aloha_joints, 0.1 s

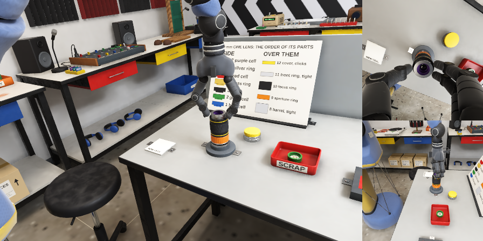R joints -27 138 5 118 -44 23 -134, 628 -500 143, 0 0 -100, 11 -99 0, 50, tips 0 -37 176, 15 36 178, -15 35 178. Torso joints 564. Camera -87 -674 468, 83 35 -43, 33 -93 -12
[-0.472, 2.405, 0.090, 2.059, -0.770, 0.405, -2.342, 0.33, 0.000, -0.037, 0.176, 0.015, 0.036, 0.178, -0.015, 0.035, 0.178, 0.564]

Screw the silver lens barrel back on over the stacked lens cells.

[-0.470, 2.390, 0.103, 2.057, -0.793, 0.405, -2.332, 0.22, 0.000, -0.026, 0.176, 0.015, 0.026, 0.178, -0.015, 0.024, 0.178, 0.562]
